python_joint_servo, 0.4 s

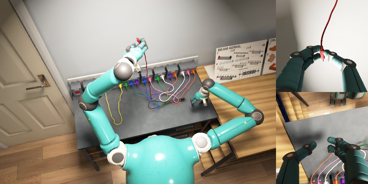R joints 121 104 -82 125 112 -92 -42, 382 -326 143, -1 1 -100, 0 100 1, 27, tips 0 -22 145, 12 22 147, -12 22 147. L joints 158 57 -45 80 77 -96 -20, 446 79 685, 88 -37 -29, 20 86 -47, 5, tips 0 12 145, 12 -9 147, -12 -10 146. Torso joints 410. Base. Camera -244 175 1384, 52 -8 -85, -11 -99 2
right.servo_j([2.115, 1.807, -1.430, 2.173, 1.958, -1.601, -0.740])
right.gripper.move(0.027)
right.move_thumb(0.000, -0.022, 0.145)
right.move_index(0.012, 0.022, 0.147)
right.move_middle(-0.012, 0.022, 0.147)
left.servo_j([2.751, 0.994, -0.782, 1.391, 1.351, -1.677, -0.351])
left.gripper.move(0.005)
left.move_thumb(0.000, 0.012, 0.145)
left.move_index(0.012, -0.009, 0.147)
left.move_middle(-0.012, -0.010, 0.146)
torso.move(0.410)
base.move(0.000, 0.000, 0.000)

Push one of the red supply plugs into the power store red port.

right.move_thumb(0.000, -0.023, 0.145)
right.move_index(0.012, 0.021, 0.147)
left.servo_j([2.817, 0.941, -0.780, 1.243, 1.284, -1.623, -0.433])
left.gripper.move(0.000)
left.move_thumb(0.000, -0.008, 0.134)
left.move_index(0.012, 0.007, 0.139)
left.move_middle(-0.012, 0.006, 0.139)
